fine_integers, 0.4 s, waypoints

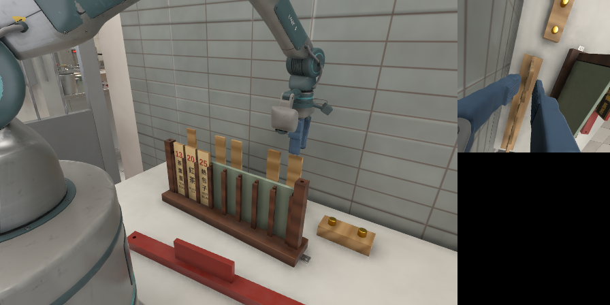R 695 44 222, -1 0 -100, -96 -29 1, 25. Base. Camera 102 -425 534, 54 74 -40, 80 -60 0
69500,4368,22209,25202,-18710,-165,2481,0,0,0

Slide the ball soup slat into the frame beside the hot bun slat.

70025,4559,18616,25217,-18725,-64,2481,-1,12,1
